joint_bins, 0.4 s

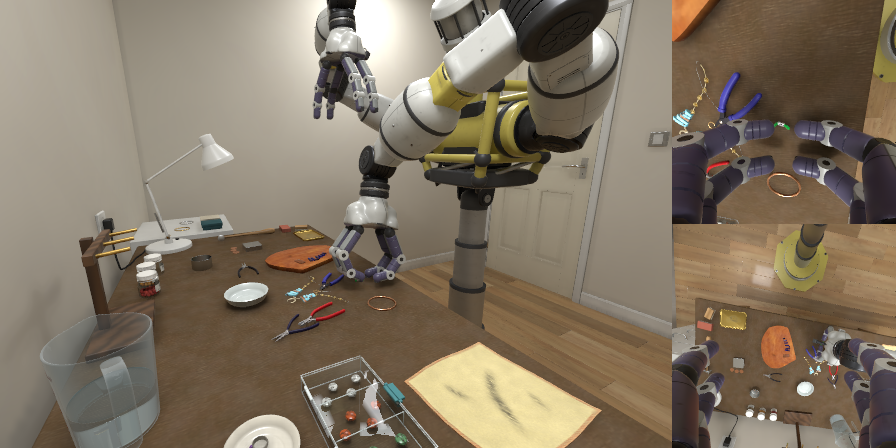R joints 118 12 -77 84 117 -110 -29, 571 0 509, 0 0 -100, -33 94 0, 202, tips 29 -117 235, 29 116 235, -29 116 235, -29 -116 235. L joints -65 147 49 120 -98 64 -95, 616 282 15, 19 16 -97, -98 0 -19, 27, tips 29 26 210, 29 -26 210, -29 -26 211, -29 26 210. Torso joints 612. Camera 935 1043 381, -29 -93 -24, -95 31 -2

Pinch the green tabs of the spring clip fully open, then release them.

128 128 128 128 128 128 128 255 128 128 128 128 128 128 128 128 128 128 128 128 125 114 130 125 133 117 95 34 128 128 128 128 128 128 128 128 128 128 128 128 128
